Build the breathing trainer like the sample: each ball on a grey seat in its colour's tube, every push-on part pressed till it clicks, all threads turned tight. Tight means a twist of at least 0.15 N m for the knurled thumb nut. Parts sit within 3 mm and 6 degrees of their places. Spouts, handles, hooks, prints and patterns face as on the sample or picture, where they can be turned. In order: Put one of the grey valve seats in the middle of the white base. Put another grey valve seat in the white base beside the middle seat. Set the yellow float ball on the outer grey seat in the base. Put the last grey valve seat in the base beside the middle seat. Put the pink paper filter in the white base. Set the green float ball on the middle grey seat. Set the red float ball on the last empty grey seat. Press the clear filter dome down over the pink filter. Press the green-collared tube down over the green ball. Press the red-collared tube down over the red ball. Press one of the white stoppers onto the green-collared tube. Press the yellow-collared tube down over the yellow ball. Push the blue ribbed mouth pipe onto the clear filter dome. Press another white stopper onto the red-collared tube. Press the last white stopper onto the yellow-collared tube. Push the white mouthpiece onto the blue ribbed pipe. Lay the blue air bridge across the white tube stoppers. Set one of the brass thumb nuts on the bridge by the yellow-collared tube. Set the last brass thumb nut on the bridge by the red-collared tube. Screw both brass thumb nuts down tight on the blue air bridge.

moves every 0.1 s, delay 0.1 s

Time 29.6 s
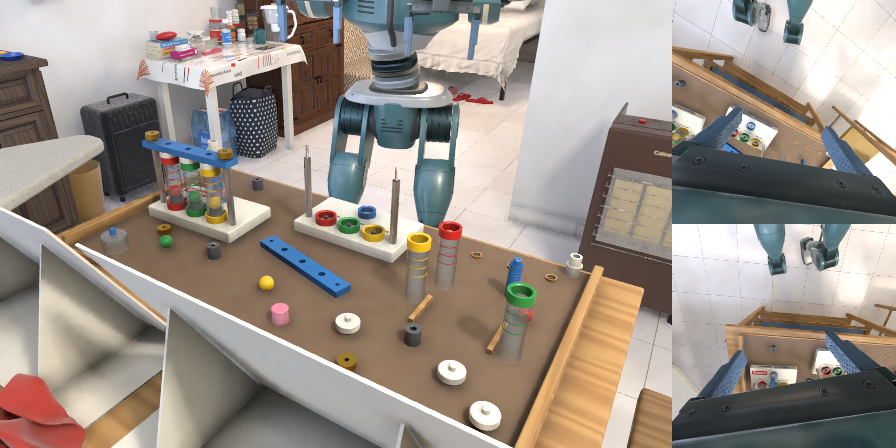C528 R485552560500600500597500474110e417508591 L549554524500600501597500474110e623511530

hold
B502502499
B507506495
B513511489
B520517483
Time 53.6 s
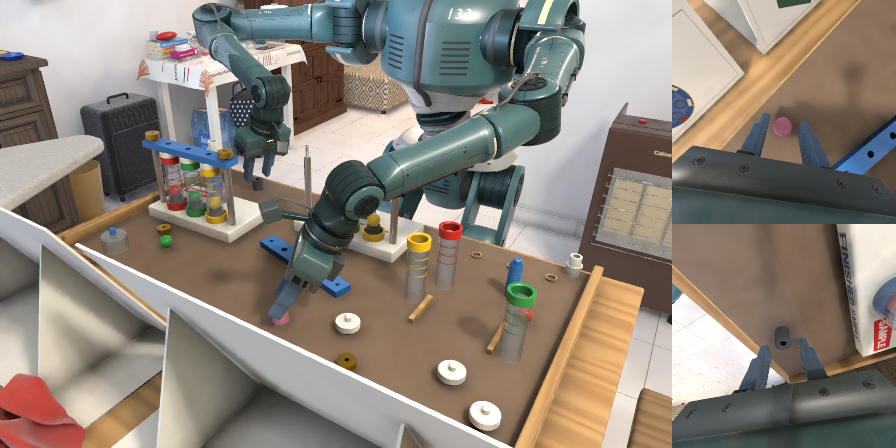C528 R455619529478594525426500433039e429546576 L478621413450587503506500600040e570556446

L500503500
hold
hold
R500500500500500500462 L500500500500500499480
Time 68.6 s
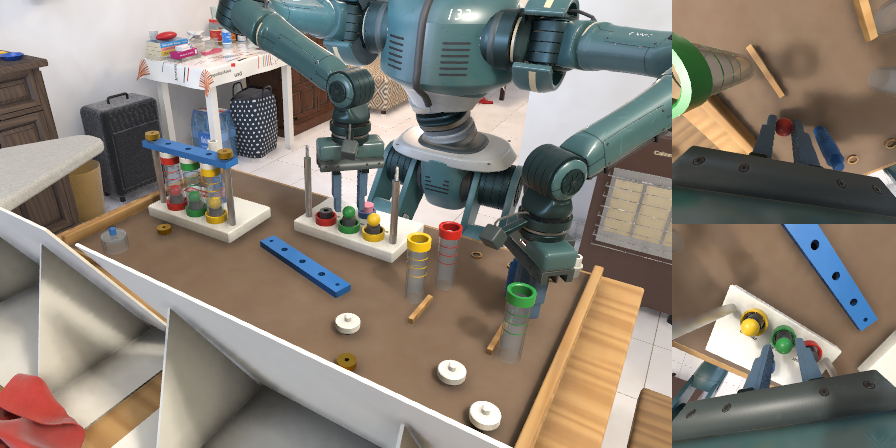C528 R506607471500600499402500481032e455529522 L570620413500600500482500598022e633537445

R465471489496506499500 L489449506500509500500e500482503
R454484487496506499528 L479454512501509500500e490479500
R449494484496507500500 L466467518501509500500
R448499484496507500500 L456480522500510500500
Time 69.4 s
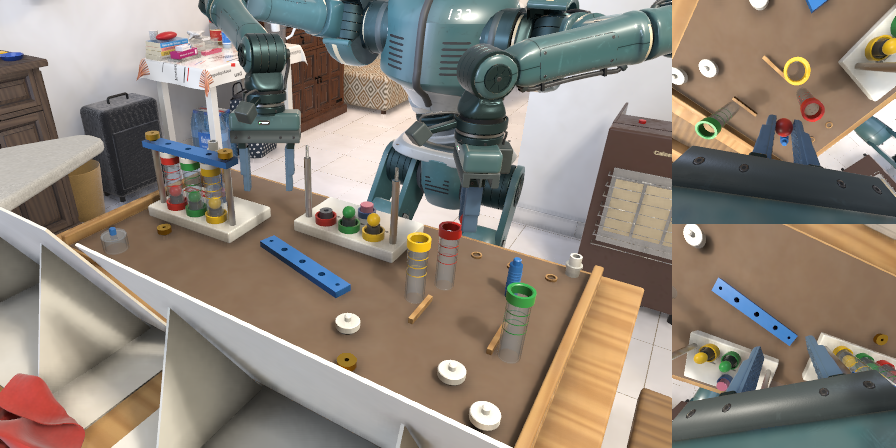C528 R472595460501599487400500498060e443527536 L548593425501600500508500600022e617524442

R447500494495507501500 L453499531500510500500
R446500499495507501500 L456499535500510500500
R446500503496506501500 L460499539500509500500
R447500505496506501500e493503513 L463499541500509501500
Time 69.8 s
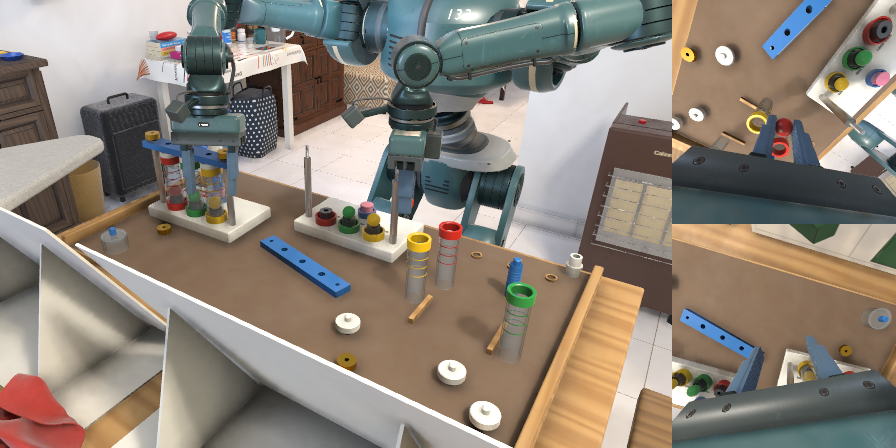C528 R445595457499598480400500509060e439530542 L524593440501600500524500597022e598522442

R447501507496506501500 L466499544500509501500
R447500508495507501500 L467499545500510500500
R448503509495507501500 L468501546500510500500e460496514
R448506508496506501500 L469504545501509500500
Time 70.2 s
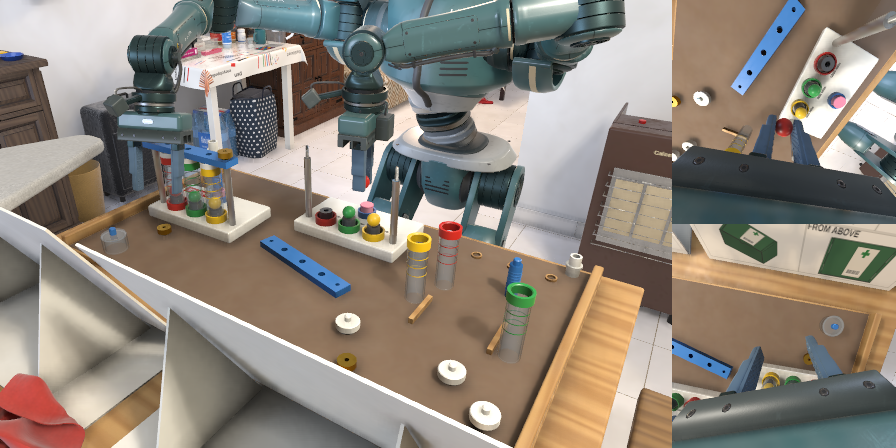C528 R422595459496596474402500518060e436533547 L509592459500600500538500593022e581521445

R454517507496506501500 L472515540500509500500
R463527505496506501500 L476527533500509500500
R477532503497505501500 L485531520500507501500
R491529501497504502500 L494530508500506501500
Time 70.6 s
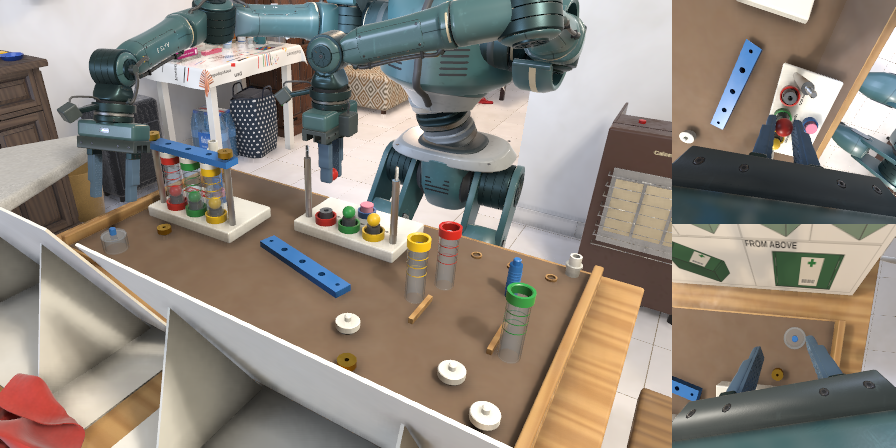C528 R402602462492595469404501528060e435540548 L496599476501600500550500586022e564523451

R498517500 L499519502
R500506500
L500500499500500500500
hold
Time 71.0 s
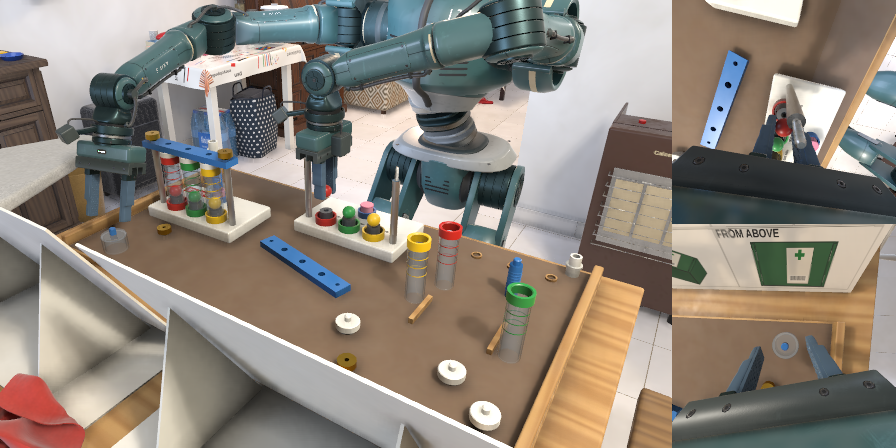C528 R399610462489594466405500531060e435544548 L495607479500600500555500584022e561528452

hold
R500511500 L500507500
R500522499 L500513501
R500526499 L500514500
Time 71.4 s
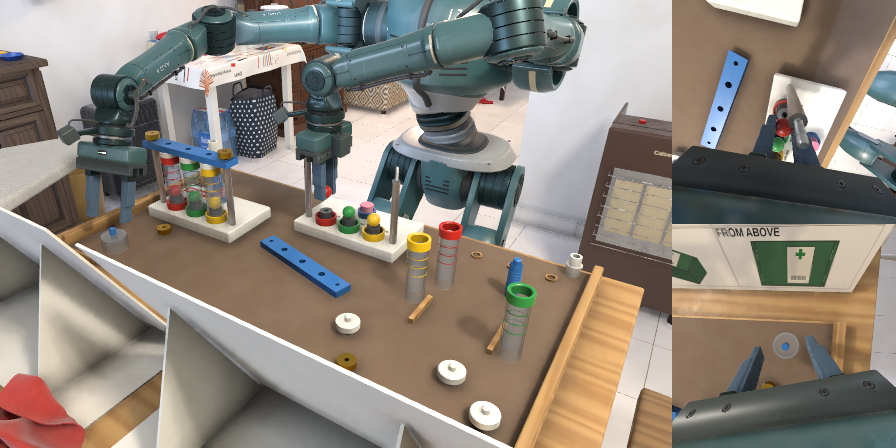C528 R399611462489594466405500531060e435545548 L495607478500600500555500584022e561529452

R500522500 L500511500
R500515500500500500500 L500509500
R500508500 L500507500
R500503500 L500504500
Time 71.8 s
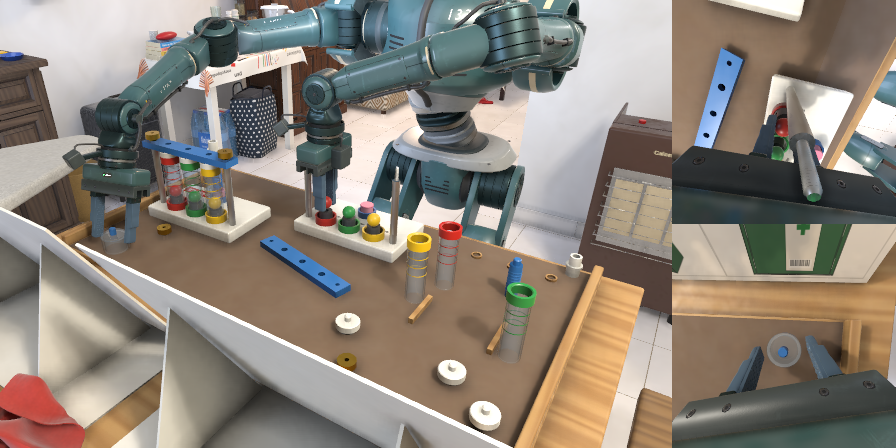C528 R399621462489594467405500531060e436550546 L495613479500600500555500584022e560532452

hold
hold
R500500500500500500460 L500501500500500500510
R500500500500500500460 L500501500500500500509
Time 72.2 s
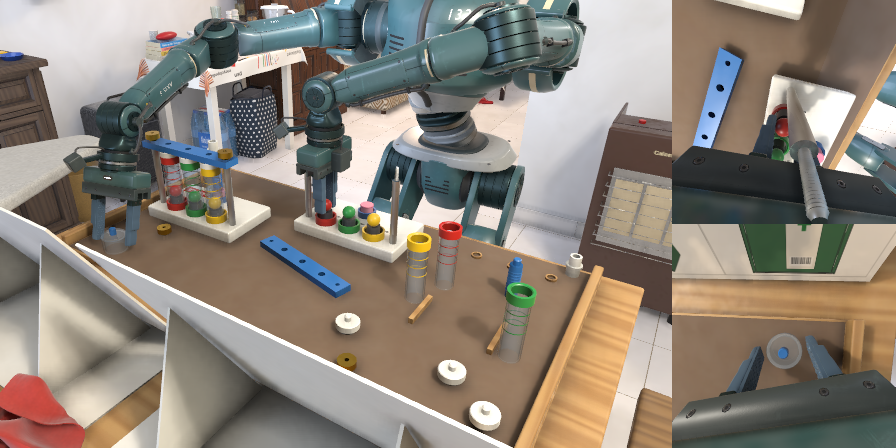C528 R399622462489594467405500531060e436550546 L495614479500600500555500584022e560532452

R500500500500500500460
R500500500500500500460
R500500500500500500490
R500500500500500500490
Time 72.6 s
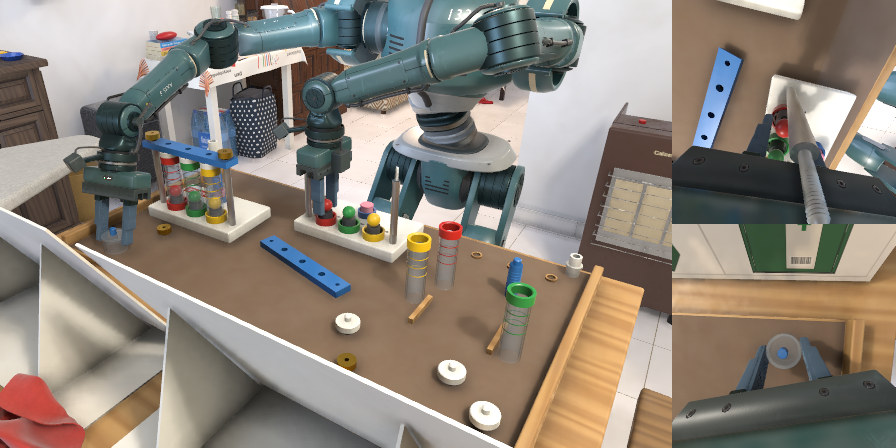C528 R399622462489594467405500531044e436550546 L495614479500600500555500584031e560532452

R500500500500500500490
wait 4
R500486500 L501486498
R500471500 L503473494
R504458499 L509468482
R511454497 L515472468
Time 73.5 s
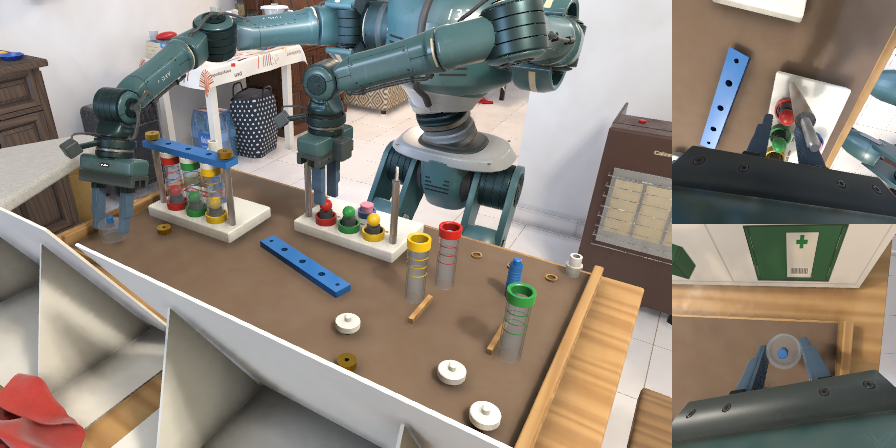C528 R399614462489594467405500531044e435547547 L496607477500600500555500584031e562529451

R523458493 L519480457e531489487
R536466490e501475503 L521488453501500500519e532494487
R545479488e503478499 L522491451
R550489487 L523493450
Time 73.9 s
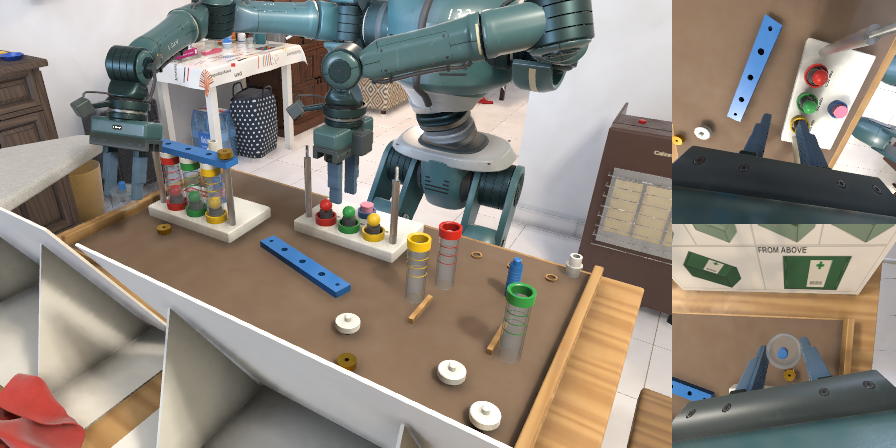C528 R411597459489594466405500531044e435536549 L504599458500600501555500584040e575525446

R552495486 L523494450
R552496485 L524494451
R552496486 L527493454
R552496486 L531493456
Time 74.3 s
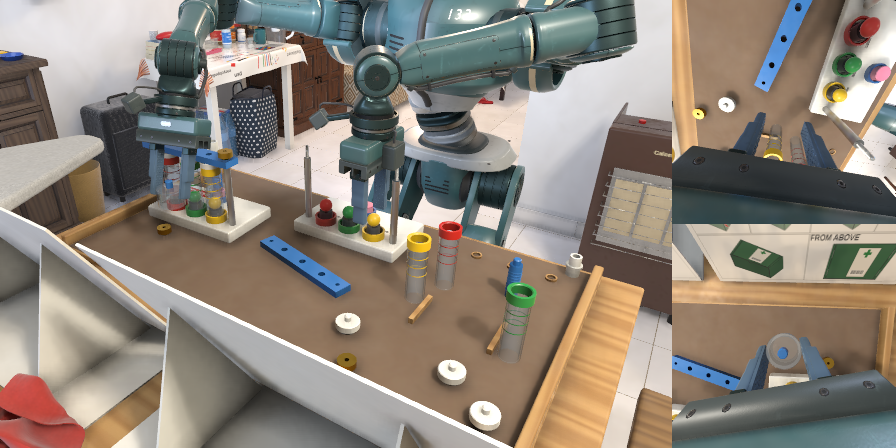C528 R434595453489594467405500531044e437531546 L515596436500600501555499584050e587526442

R553496489 L534493458
R553496493 L537493460e529499498
R553496501 L539493463e530497500
R552496509 L541493465
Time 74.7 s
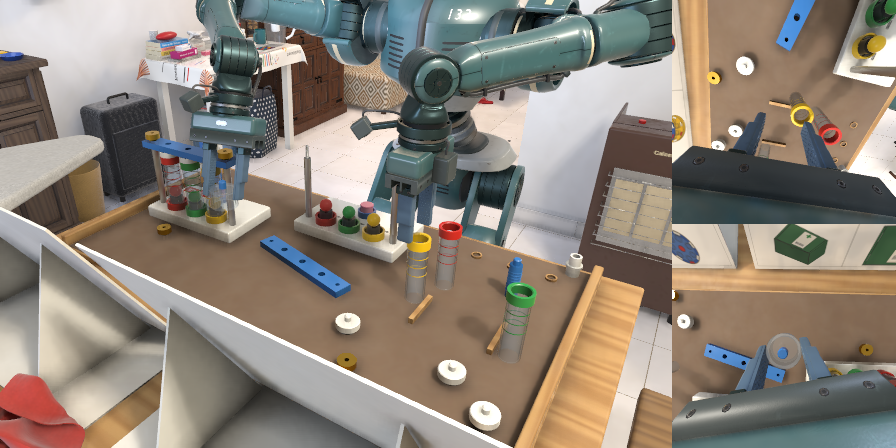C528 R457593449489594467405500531044e442527539 L530593418500600501555499584050e600527440

R550496518e507485497 L542494466
R548496524e506484500 L542495466
R546497528e505485501 L541497466
R544497530 L538502468
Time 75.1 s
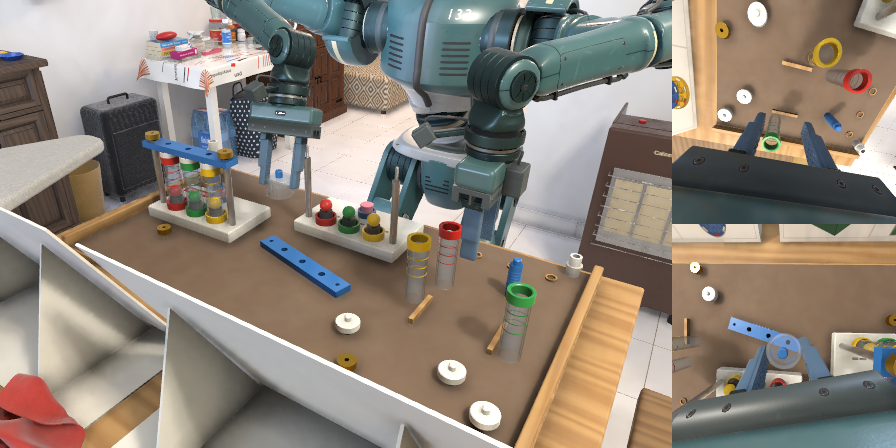C528 R479591458489594467405500531044e445521537 L549591403500600501555499584050e612527441

R544497531 L528512476
R544496531 L517518485
R544498531 L508513493
R544502530e516489487
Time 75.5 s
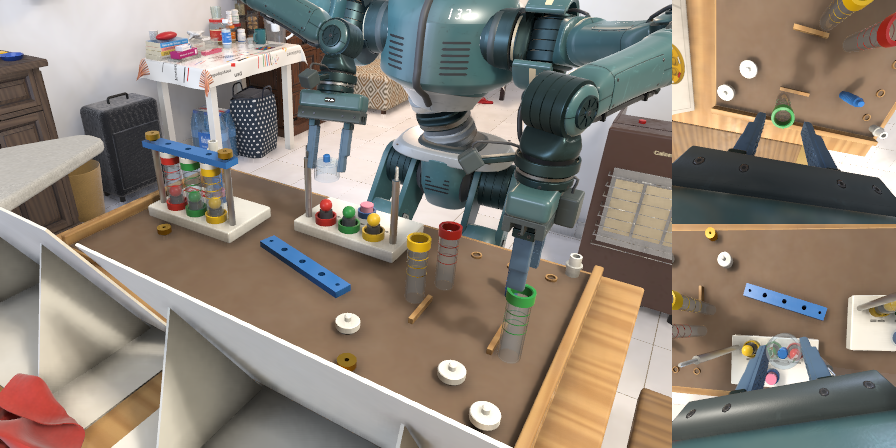C528 R496590471489594467405500531044e448515536 L559595394500600501555499584050e617531441

R539514527e518495482
R531525522e517504479
R519531514
R508529506
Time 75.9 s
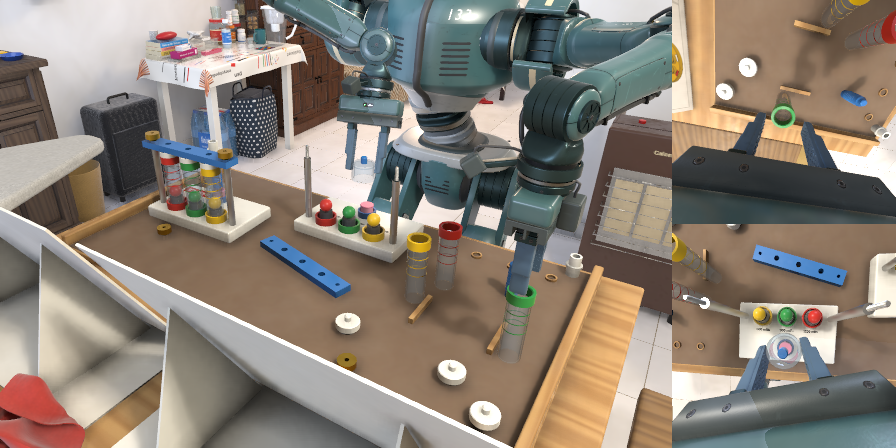C528 R513597483489594467405500531044e456513529 L560596394500600501555499584050e618531441

R502518502
hold
hold
R500500500
R500501500 L500502500
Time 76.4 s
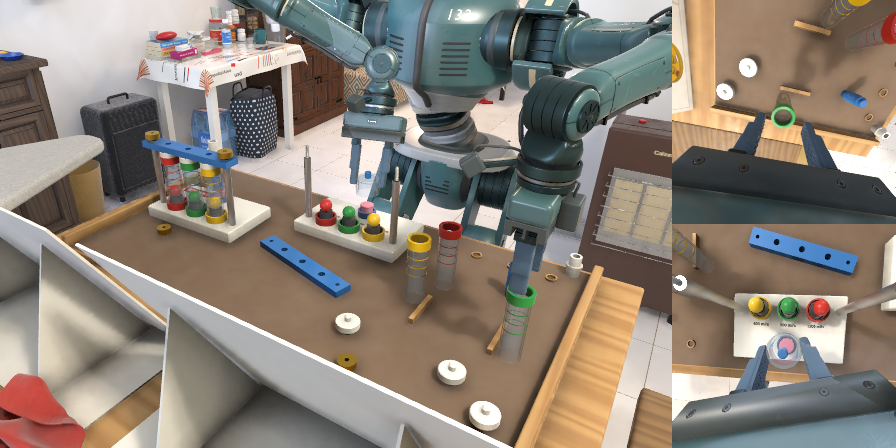C528 R514603484490594468405500531044e457518525 L560596394500600501555499584050e618531441

R500506501 L499509499
R501512501 L499515499
R501513500 L499517499
R500512500 L500515500
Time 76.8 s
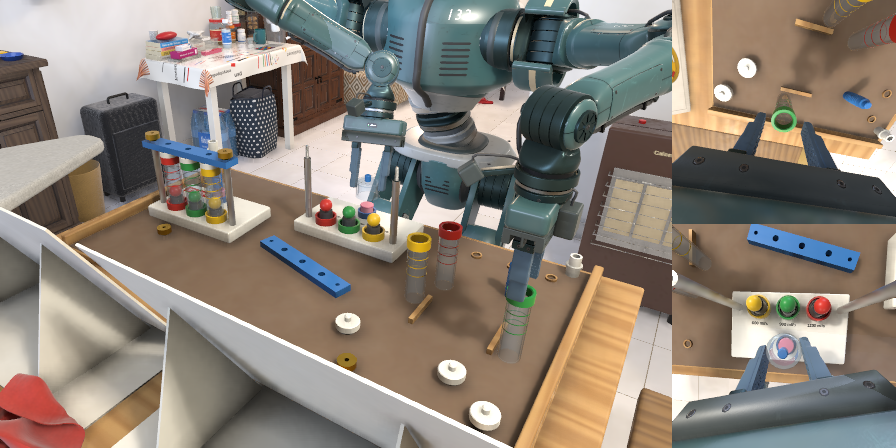C528 R515606485490594468405500531044e457520524 L560599394500600501555499584050e617533441

R499513500 L500510500
R500515500e501507495 L500506500500500500460
R500514500e503506495 L500503500500500500460
R500512500 L500501500500500500460
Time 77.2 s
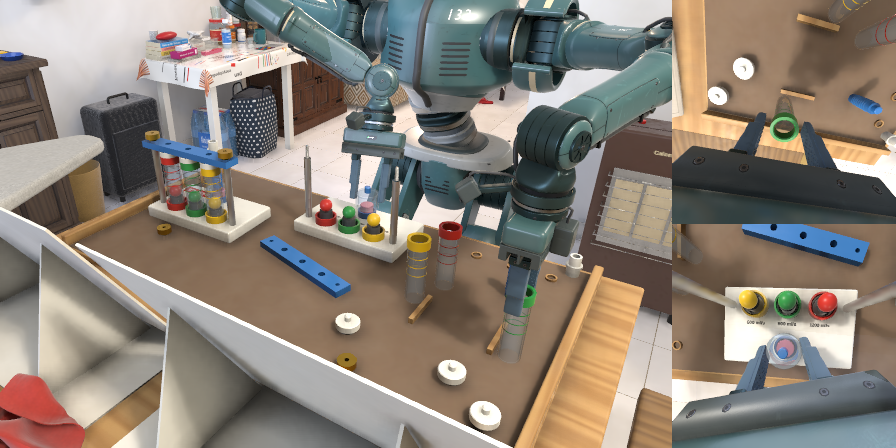C528 R515612484490594468405500531044e458523522 L560604394500600501555499584045e617535440

R500511499 L500500500500500500464
R499511499
R499514498
R499517498
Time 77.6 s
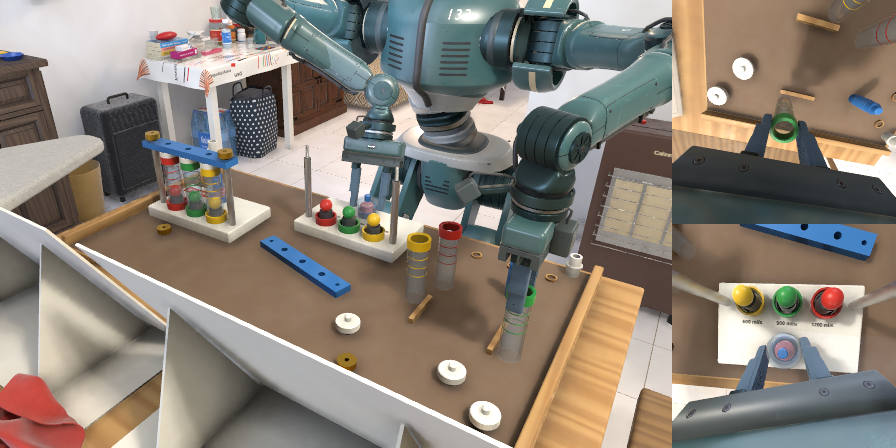C528 R515616484489594467405500531044e458526520 L560604394500600500555499584034e617535440

R499518498
R499516498
R500510499
R500504500
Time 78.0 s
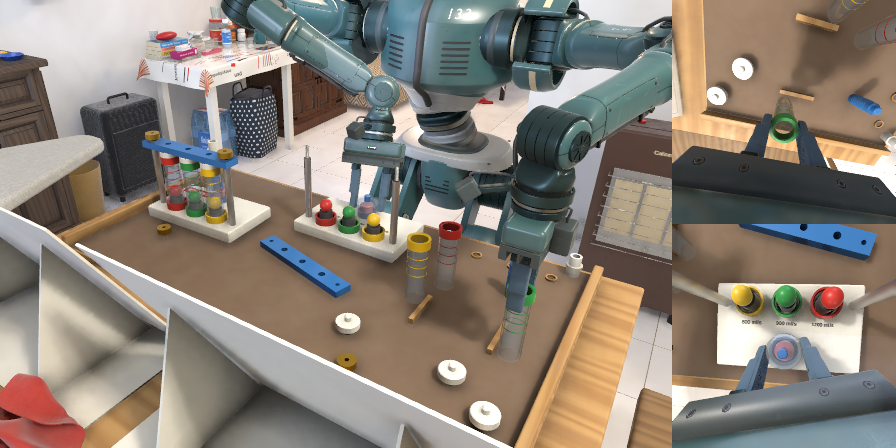C528 R514616484489593466405500531044e458526520 L560604394500600500555499584034e617535440

R500501500
R500498500
hold
hold
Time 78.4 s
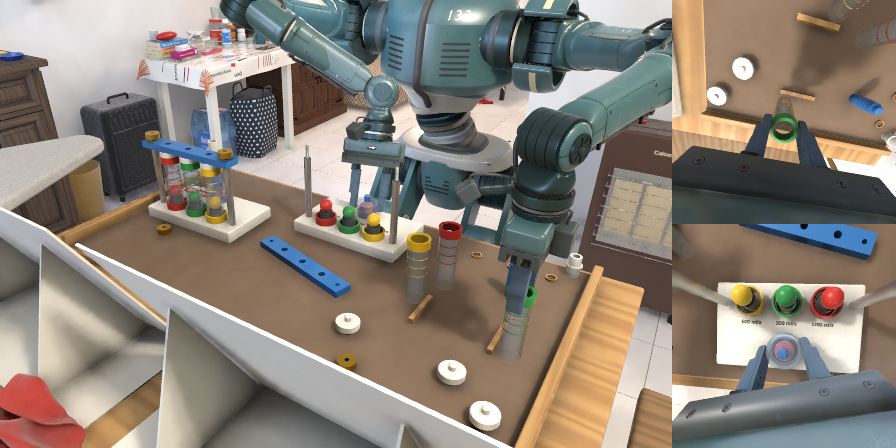C528 R514616485489594467405500531044e458526520 L560605394500600501555499584034e617535440

hold
R500498500500500500510
R500498500500500500508
hold
hold
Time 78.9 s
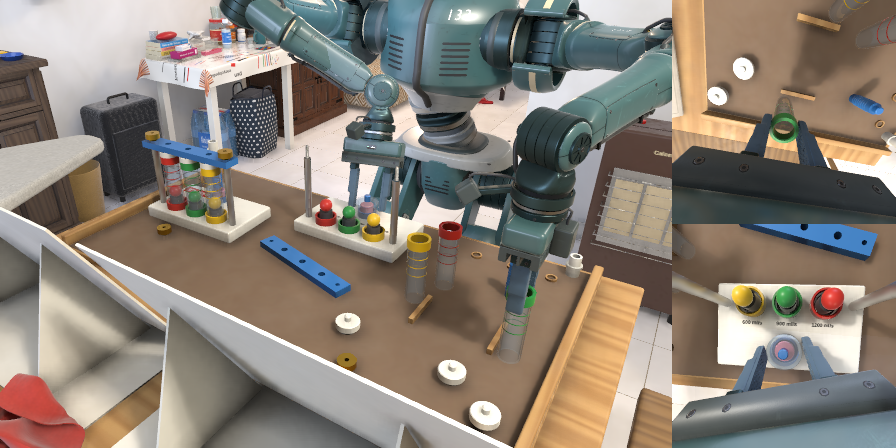C528 R514615484489594467405500531053e458526520 L560605394500600501555499584034e617535440

R500493501501498499500 L499494500
R500479501502496499500e497482509 L498481501
R495467504504492499500 L490471506
R485459509506487499500 L477470512
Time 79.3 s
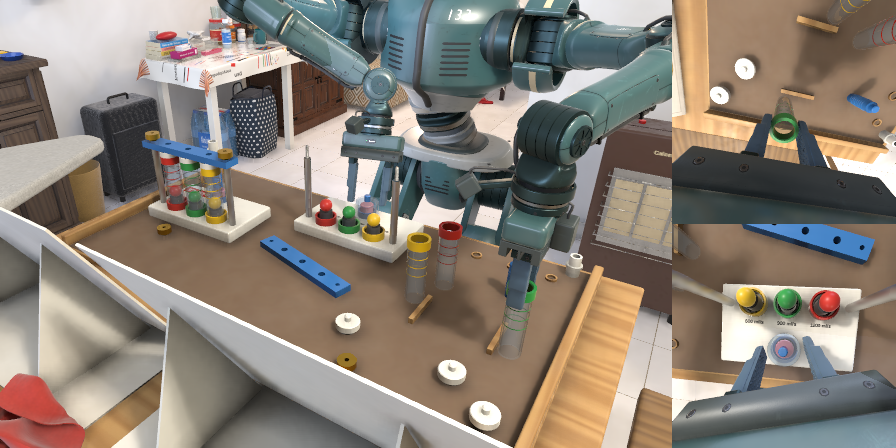C528 R514611485491594468404501528052e457522523 L559601394500600501555499584034e617533440

R472463516507484499500 L464475517
R462474522508483499500 L457482521e473488500
R456484526508482500500 L454489522e467490500
R453490528508482500500 L453492522e466494501
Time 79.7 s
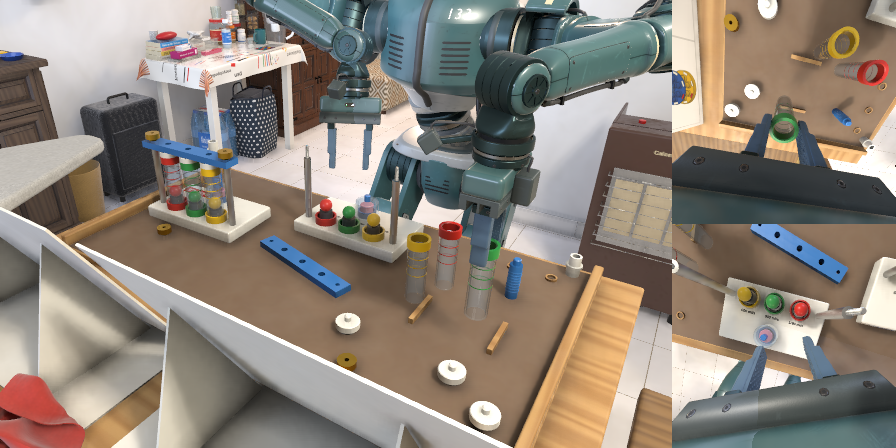C528 R503596491499597476400500507052e445514541 L545590401501600501555499584034e609528440

R451493529508482501500 L453493523e465496502
R451494529509482502500 L454494524e464496504
R453494528508482502500 L457493527e467495506
R453494527508483503500 L461493532e473494507
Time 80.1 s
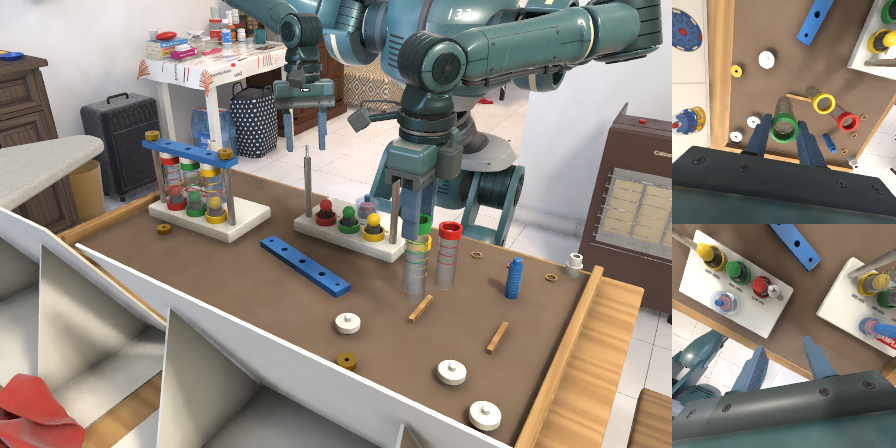C528 R483592503503599488402501480052e435518565 L525587410501600501555499584034e593525441

R457497525507485503500 L468492539
R465501520506487503500 L477492545
R477503513504491502500 L486493549
R490502505502496502500 L492493551
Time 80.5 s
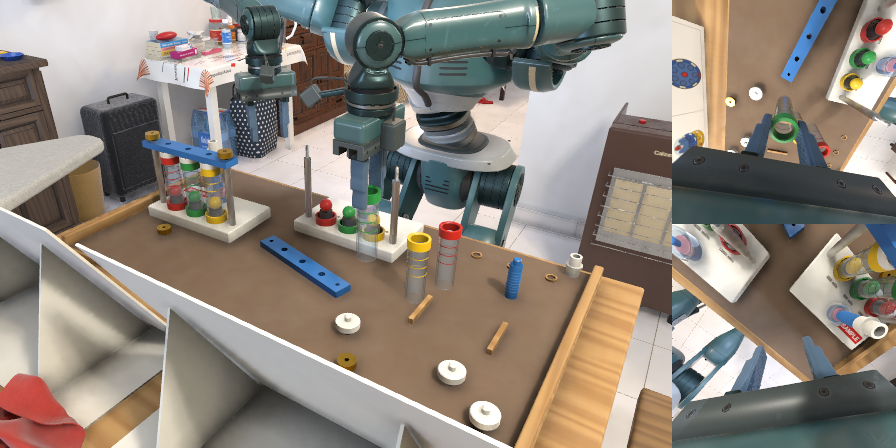C528 R465591513502600498409501458052e432523581 L510584427500600500555500584034e583522444

R498500501 L495493551
L496493551
R500500500500500500500 L496494551e494486508
L497495550
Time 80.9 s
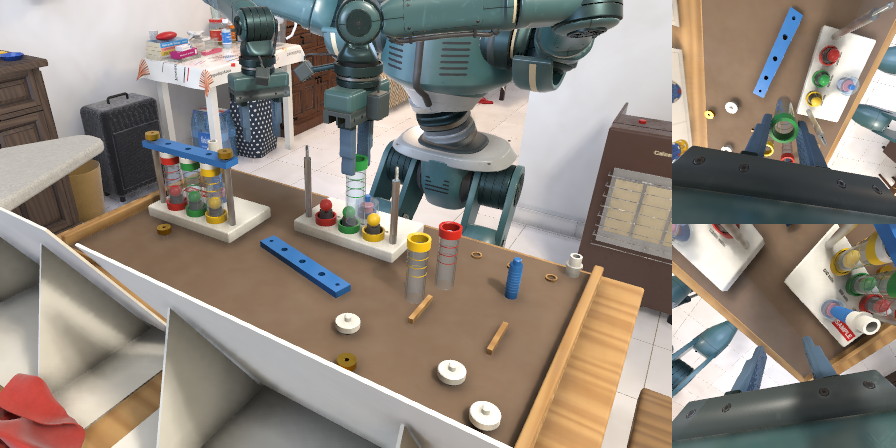C528 R462591515500600500411500455052e432524583 L508581447500600500555500584034e582517446

L497497544
L497501536
R500500499 L498503524
hold
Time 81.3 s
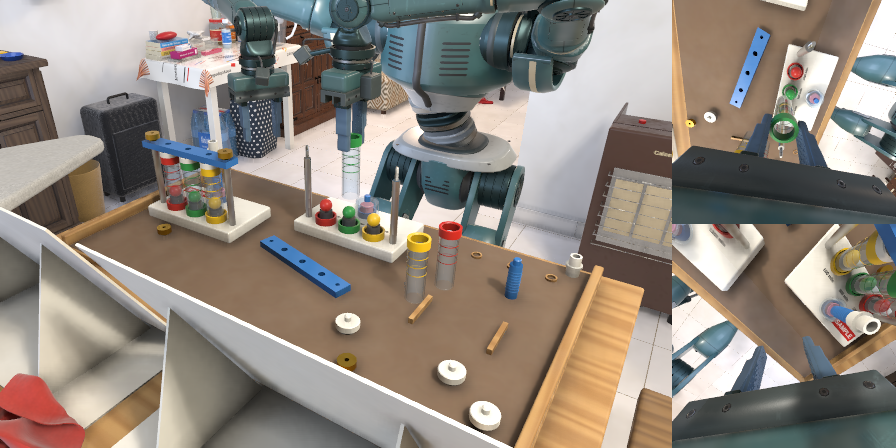C528 R462591515500600500411500455052e432524583 L506579469500600500555500584034e578513449

L500500501
hold
L500500500
L500504500
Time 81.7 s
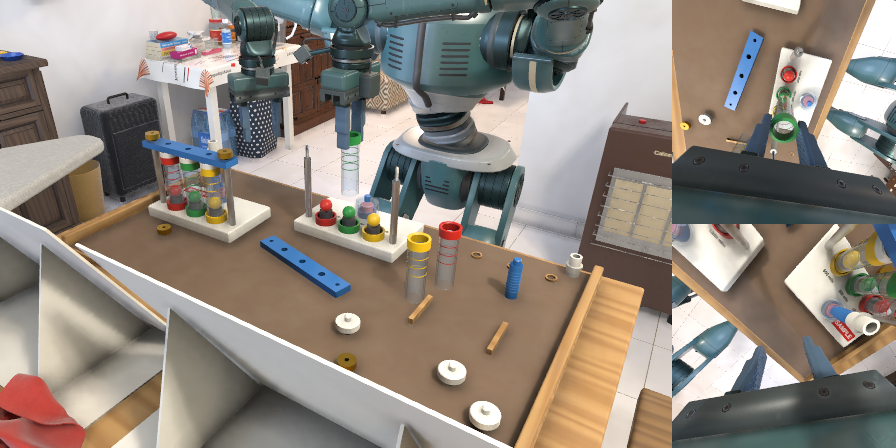C528 R462591515500600500411500455052e432524583 L506580471500600501555499584034e577513450

L500510500
L500513499
L500512500
L499516500
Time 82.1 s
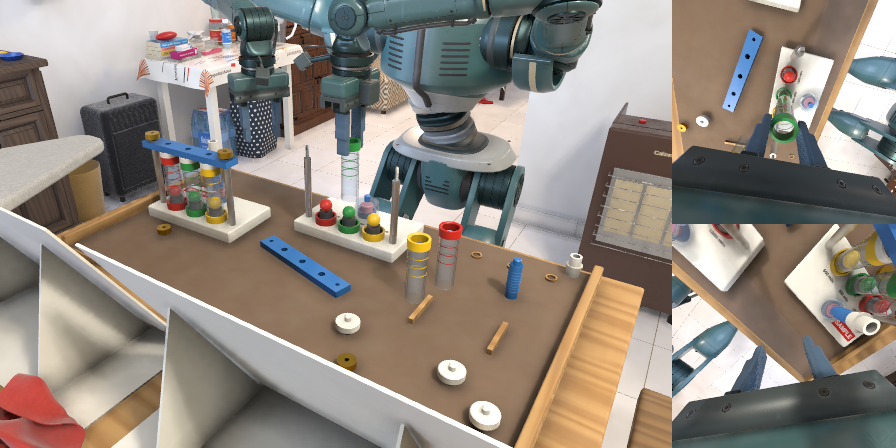C528 R462591515500600500411500455052e432524583 L506583471500600501555499584034e577514449

L499524500
L500528499
L500524499
L500519500
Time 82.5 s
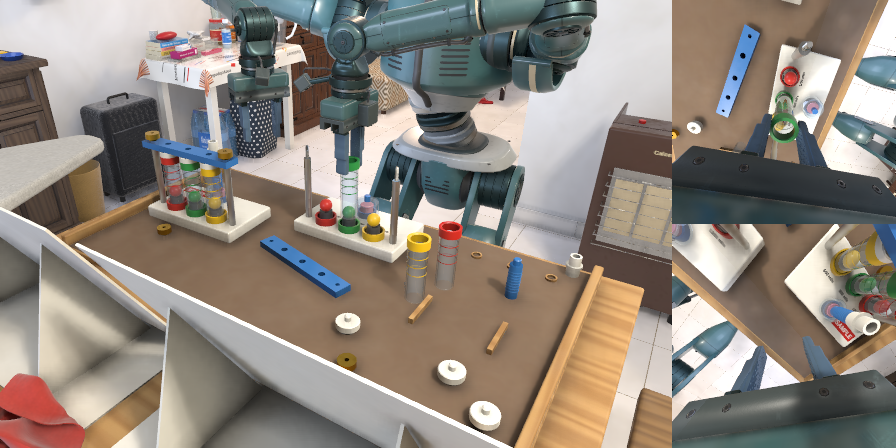C528 R462591515500600500411500455052e432524583 L506592471500600501555499584034e575519448

L500516500
L500514500
L500514499e497503500
L499516499500500500500
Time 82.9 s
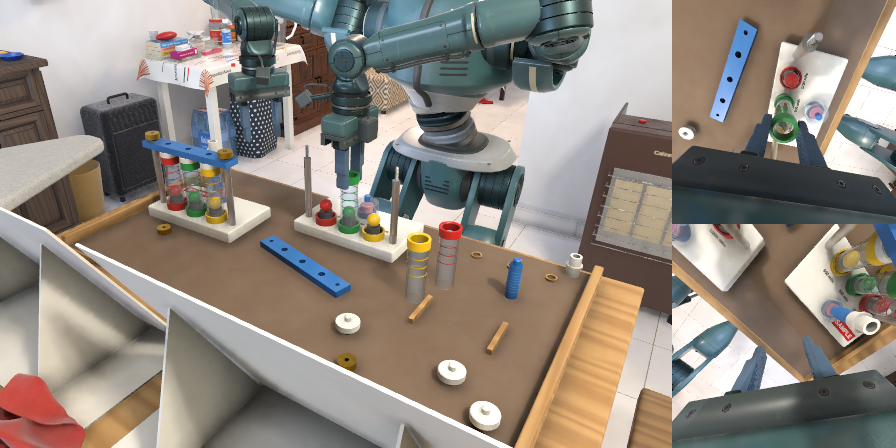C528 R462591515500600499411500455052e432524583 L506598471500600500555500584034e574521447

hold
L500513499
L500507499
L500503499
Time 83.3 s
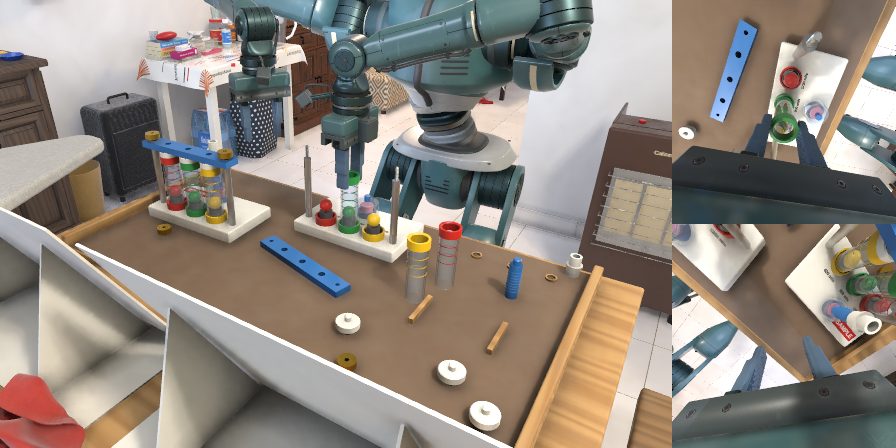C528 R462591515500600500411500455052e432524582 L506598471500600500555500584034e574521448

L499500499
L499499499
L499498499
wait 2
L499498499500500500510
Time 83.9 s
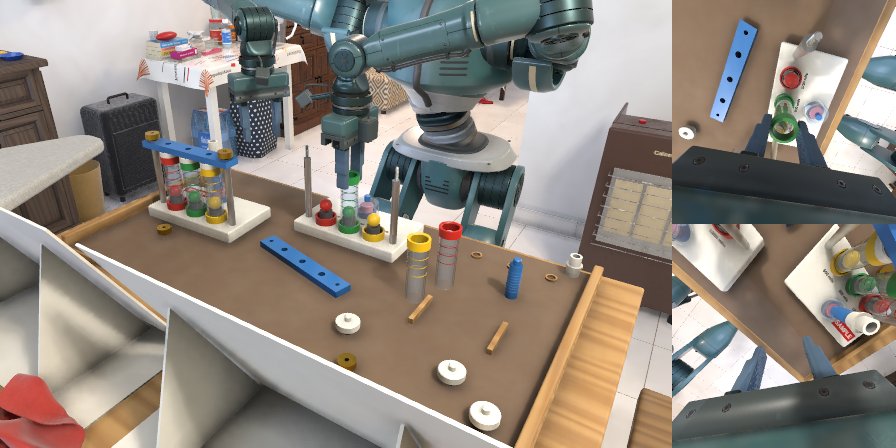C528 R462591515500600500411500455052e432524583 L506598471500600500555500584034e574520448

L499498499500500500509
hold
hold
R500493500 L501492500500498500500
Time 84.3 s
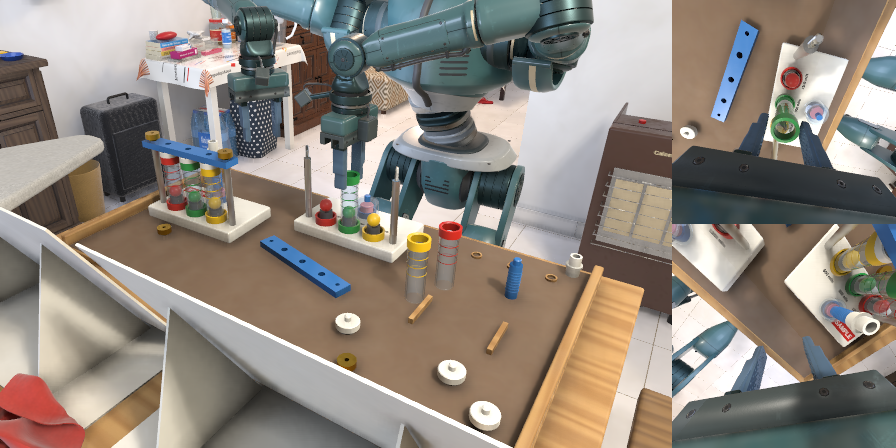C528 R462591515500600500411500455052e432524582 L505597471500600500555500584043e574520448

R500481500499499499500 L501479500501496501500
R504469496497499499500 L503469494501492502500
R511463490496498498500e505485498 L507465483501487502500
R521467481496497498500e506480486 L511474469502483503500
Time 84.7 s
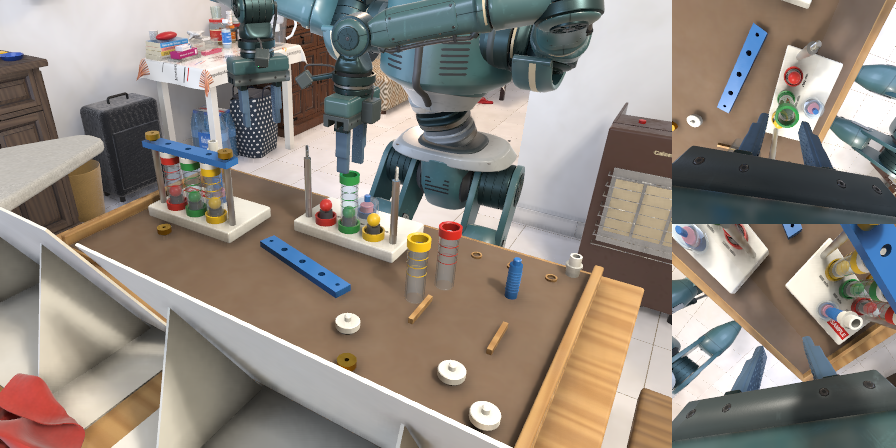C528 R463584514501600497411500454052e432522584 L506589470498600501549500587043e577517448

R530479471495497497500e506481472 L515491457502482504500
R535491465495497497500e507483464 L517504451502481504507
R537499463495497497500 L518511449501481504500
R537502463495497497500 L518514450500481504500
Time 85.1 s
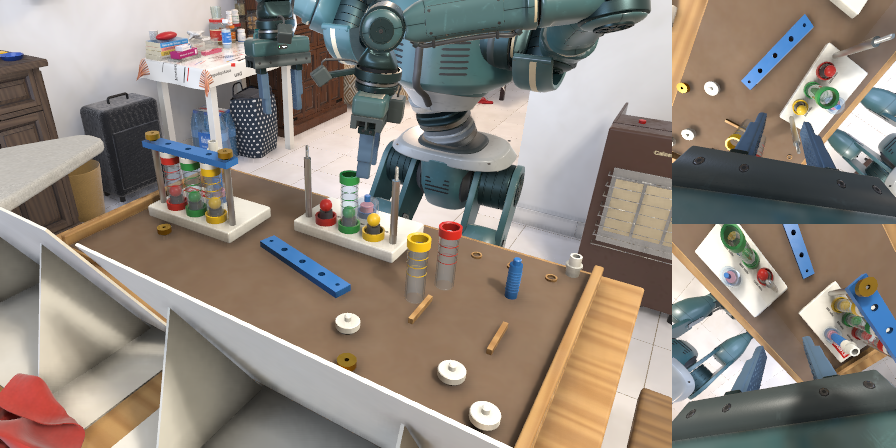C528 R476574501506599490414500450052e435514573 L513584450492600502520499598050e590516444

R537503464495497497500 L517514450500481504500
R537503464494497497500 L517514450500481504500
R538503463494497496500e516495462 L518514450500481504500e519509497
R538503464495497496500 L518514450499481504500
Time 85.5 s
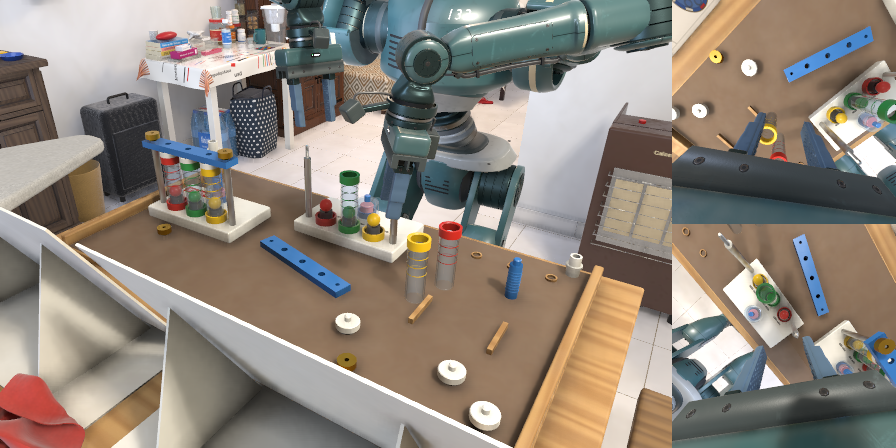C528 R493575485511598483416500446052e440511555 L521591428486599499491499600050e601522441

R537503464495497497500 L517513450498481504500
R536502463494497497500 L517514450498481504500
R537503463494497496500 L517514450499481504500
R537503464495497496500 L518513450498481504500
